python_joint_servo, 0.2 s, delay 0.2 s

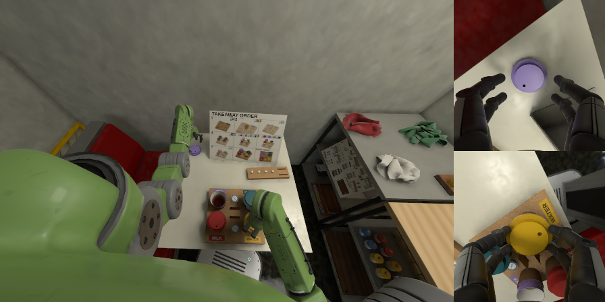R joints -41 -53 64 98 128 137 3, 257 -45 112, 0 0 -100, -97 24 0, 60, tips 19 -37 147, 18 39 147, -18 39 147, -18 -40 147. L joints 23 30 19 43 143 113 -77, 579 412 64, 0 0 -100, 96 -28 0, 80, tips 18 48 146, 18 -48 147, -18 -48 146, -18 48 147. Torso joints 728. Base. Camera 99 24 815, 55 19 -82, 33 -95 0
right.servo_j([-0.709, -0.931, 1.109, 1.704, 2.236, 2.396, 0.045])
right.gripper.move(0.060)
right.move_thumb(0.019, -0.037, 0.147)
right.move_index(0.018, 0.039, 0.147)
right.move_middle(-0.018, 0.039, 0.147)
right.move_ring(-0.018, -0.040, 0.147)
left.servo_j([0.406, 0.532, 0.330, 0.756, 2.490, 1.979, -1.342])
left.gripper.move(0.080)
left.move_thumb(0.018, 0.048, 0.146)
left.move_index(0.018, -0.048, 0.147)
left.move_middle(-0.018, -0.048, 0.146)
left.move_ring(-0.018, 0.048, 0.147)
torso.move(0.728)
base.move(0.000, 0.000, 0.000)

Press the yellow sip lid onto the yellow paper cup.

right.servo_j([-0.708, -0.933, 1.111, 1.700, 2.233, 2.400, 0.041])
right.gripper.move(0.045)
right.move_thumb(0.019, -0.040, 0.146)
right.move_index(0.018, 0.039, 0.146)
right.move_middle(-0.018, 0.039, 0.146)
right.move_ring(-0.018, -0.039, 0.146)
left.servo_j([0.409, 0.584, 0.233, 0.702, 2.560, 1.840, -1.275])
left.gripper.move(0.079)
left.move_thumb(0.018, 0.046, 0.146)
left.move_index(0.018, -0.046, 0.147)
left.move_middle(-0.018, -0.047, 0.146)
left.move_ring(-0.018, 0.047, 0.147)
